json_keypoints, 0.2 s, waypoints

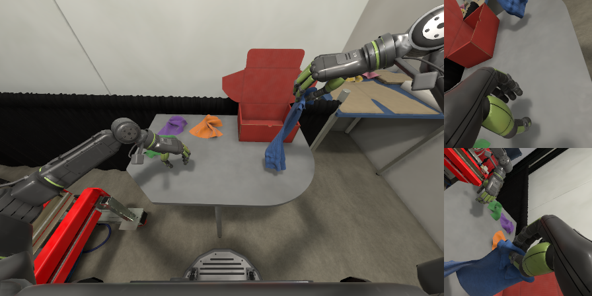R 491 -234 1142, 33 20 -92, 8 97 24, 2, tips 18 42 122, 22 61 126, 4 58 126, -13 52 121, -27 55 109. L 452 176 879, 0 0 -100, -37 93 0, 40, tips 15 -19 124, 21 -75 125, 4 -74 125, -13 -75 122, -28 -77 109. Base. Head 0 48. Camera 101 -1 1361, 67 0 -74, 0 -100 0
{"right": {"points": [451.0, -258.3, 1252.8, 489.8, -244.5, 1139.5, 491.5, -223.1, 1144.9], "thumb": [18.5, 42.4, 121.9], "index": [21.8, 60.5, 126.2], "middle": [4.5, 58.5, 125.5], "ring": [-13.0, 52.3, 121.4], "little": [-27.3, 54.6, 109.4]}, "left": {"points": [452.9, 176.0, 998.8, 441.3, 204.0, 878.9, 463.4, 148.1, 878.8], "thumb": [14.7, -19.3, 124.4], "index": [20.7, -74.6, 125.4], "middle": [4.0, -74.3, 125.3], "ring": [-12.7, -75.2, 121.6], "little": [-27.5, -76.7, 109.0]}, "base": [0.0, 0.0, 0.000], "head": [-0.001, 0.837]}

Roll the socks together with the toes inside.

{"right": {"points": [451.0, -258.4, 1252.9, 489.8, -243.5, 1139.9, 491.4, -224.2, 1144.8], "thumb": [17.9, 63.1, 112.0], "index": [19.9, 43.1, 119.7], "middle": [4.8, 49.6, 121.4], "ring": [-13.0, 52.1, 121.3], "little": [-27.2, 54.6, 109.4]}, "left": {"points": [452.9, 175.9, 998.8, 441.3, 203.9, 878.9, 463.4, 148.0, 878.8], "thumb": [14.8, -19.1, 124.4], "index": [20.7, -74.6, 125.3], "middle": [4.0, -73.9, 125.2], "little": [-27.4, -77.2, 109.0]}}
